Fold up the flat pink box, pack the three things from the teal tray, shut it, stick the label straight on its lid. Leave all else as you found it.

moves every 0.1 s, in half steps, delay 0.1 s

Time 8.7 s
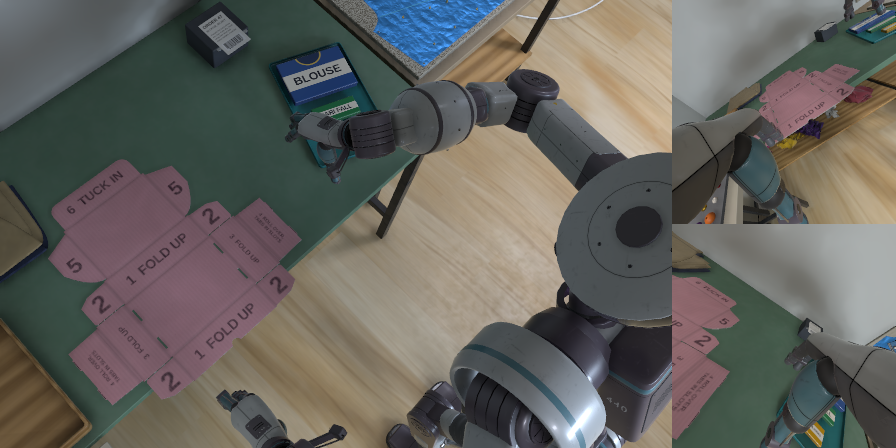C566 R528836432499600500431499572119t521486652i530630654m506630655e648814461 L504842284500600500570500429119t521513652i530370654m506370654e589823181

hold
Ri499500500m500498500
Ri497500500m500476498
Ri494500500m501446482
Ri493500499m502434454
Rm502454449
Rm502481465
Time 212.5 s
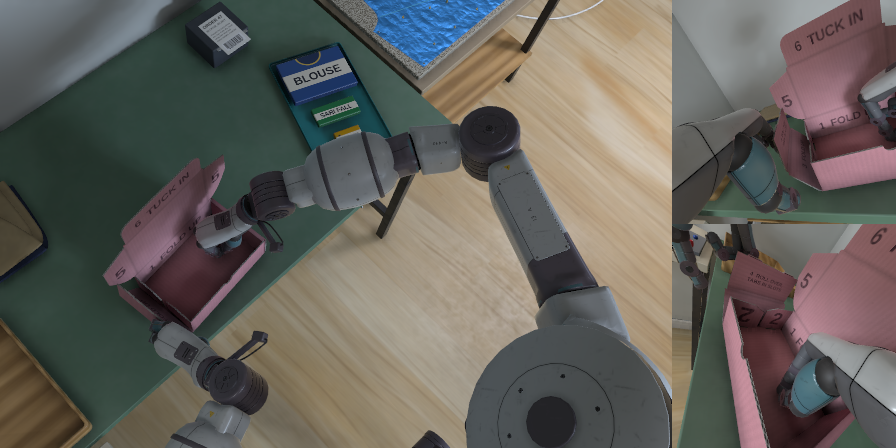C566 R478869384499600500401499485000t518551652i525561654m509556579e609779411 L462853331477593529588533466043t522486653i521399655m509445593e459811193

L517504565500502524500e507532576
L501506559491532513500e490484520
L491506544484548503500e479456483
L495510531478554495500e476446472
L498518529467560486500e471432480
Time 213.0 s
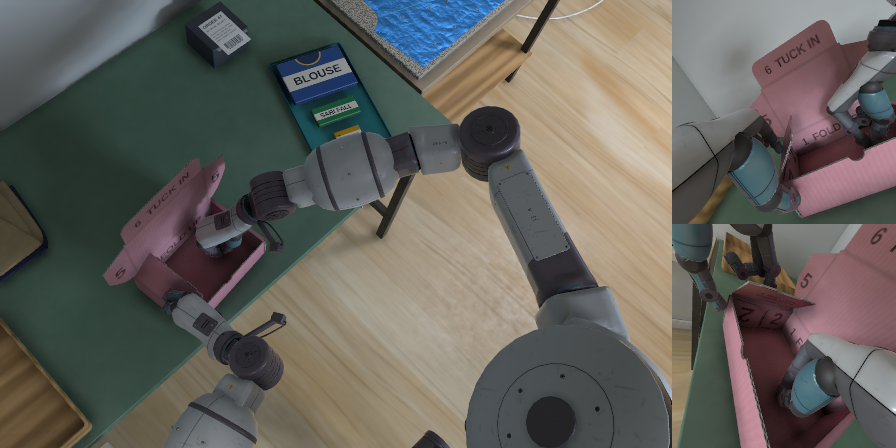C566 R478869384499600500401499485000t518551652i525561654m509556579e609779411 L464853344468590529575543450043t522486653i521398654m509445593e458815208

L504528533455564483500e470426507
L503530530448546482500e473438546
L498532521447522485500e479456578
L493524510455496492500
L486512502468478502500i501503500
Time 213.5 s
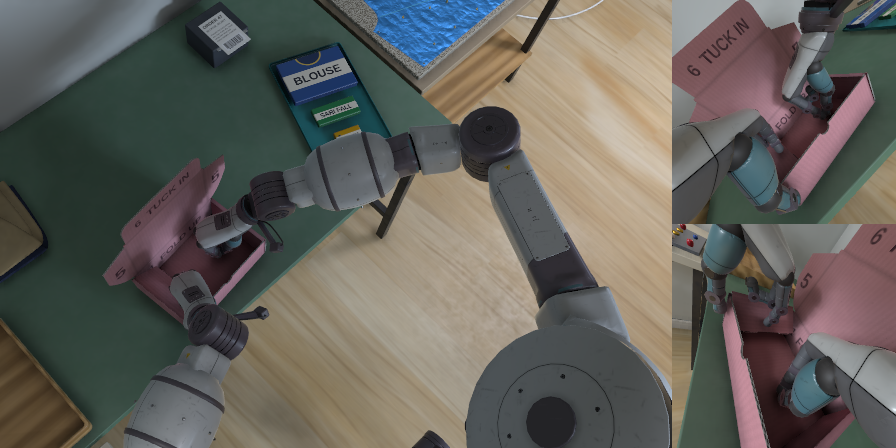C566 R478869384499600500401498485000t518551652i525562654m509556579e609779411 L466859349486599497553505415044t522486653i521397655m509445593e451799216

L486508498479474507500
L489504494489476510500i499503500
L492502497494484507500
L494504501497494503500i498502500
hold
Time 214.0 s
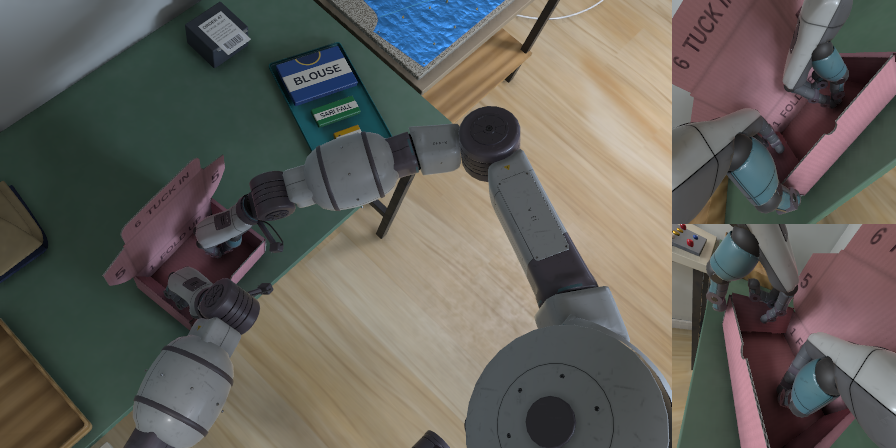C566 R478869384499600499401498485000t518551652i525562654m509556579e609779411 L465859347483597482567498426043t522486653i523399655m509445593e451799228

hold
L495502498497502499500i498501500
L494500496494506496500
L489500494491520491500i498501500
L483500492491534484500
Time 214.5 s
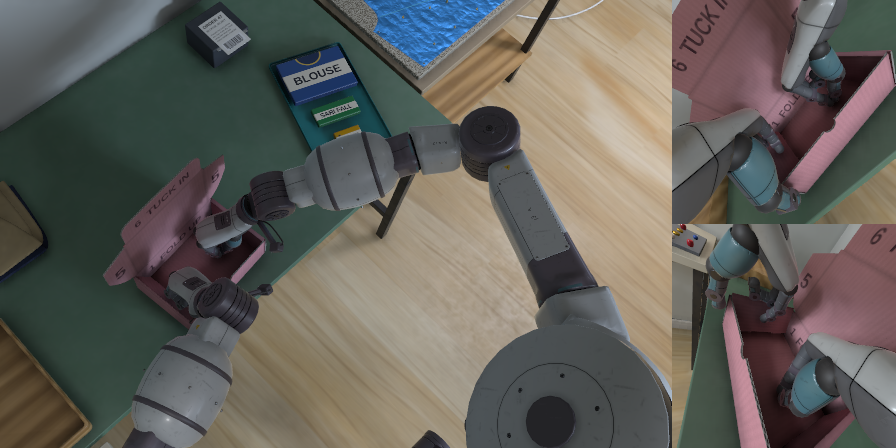C566 R478869384499600499401498485000t518551652i525562654m509556579e609779411 L465859347484597480563495423044t522486653i522398655m509445593e451799228

L480500490493548481500t500497500i500503500m500500499e490468450
L475502489498558481500t500492499i501508499m500500497e491466442
L475506489502562481500t501483498i502517498m500501496
L475508494509564481500t501481498i502520498m500500496
L474508497513562481500t501480497i502523497m500500496
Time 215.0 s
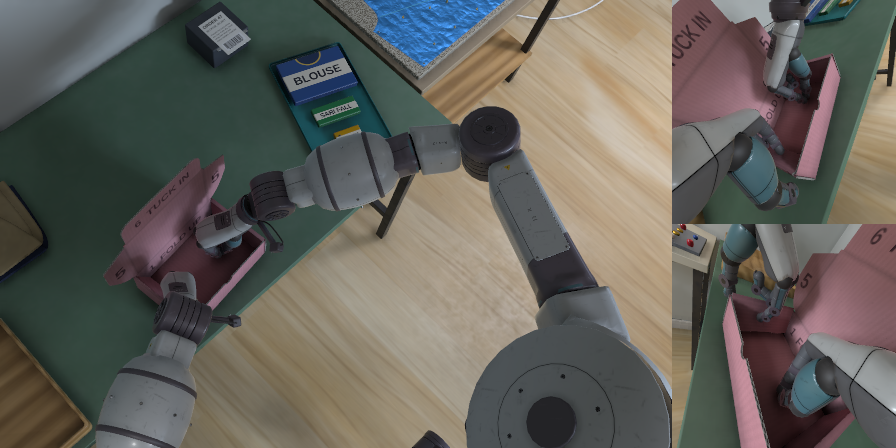C566 R478869384499600499401498485000t518551652i525562654m509556579e609779411 L461858344488598484516486402028t522474652i522405654m509446590e449792216

L472510497514560483500t499507501i499497500m500500504e498482468
L476512500515556484500i499497501m500500505e499488483
L478512504515554484500t499510502i499496501
L481512507515550484500t500498500i500504500
L483510510516546486500t500492499i500508499m500500498
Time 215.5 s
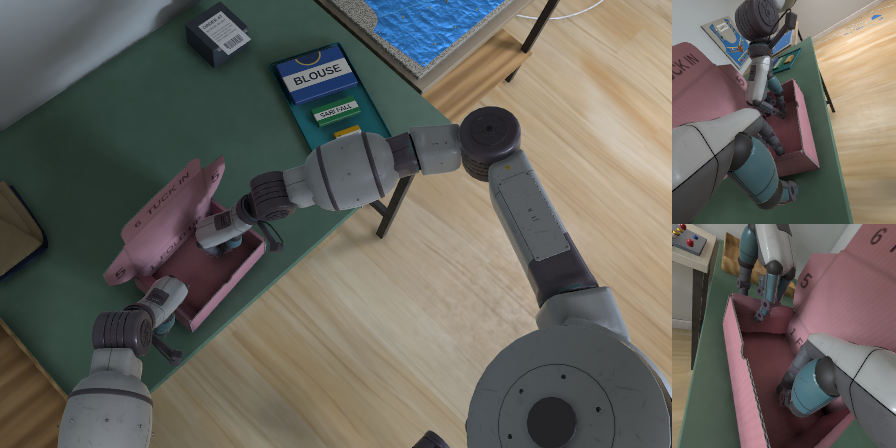C566 R478869384498600500401498485000t518551652i525562654m509556579e609779411 L456859344498600501462501408029t521475653i522406655m509446593e449790209

L488512512514536487500i501508499m500500496
L492510510513526490500t500496500
L494508507510516493500m500500498
L496508506505506496500t500498500i500504500m500500499
L496506506503500497500i500504500m500500499
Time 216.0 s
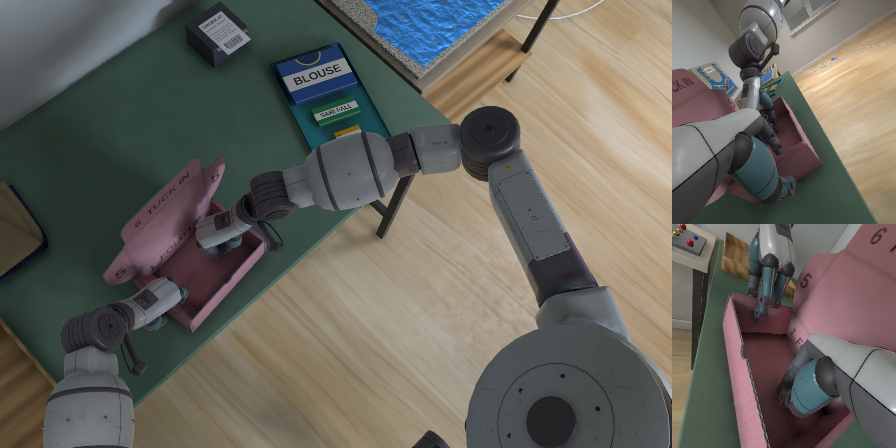C566 R478869384499600500401499485000t518551652i525561654m509556579e609779411 L455860346509599512440515421018t522467652i522412654m509446589e451797212

L498508505503500497500t500498500i500504500
L497508503t500498500i501504500
L497506503t500498500
Lt500497500i501505499
L498506505
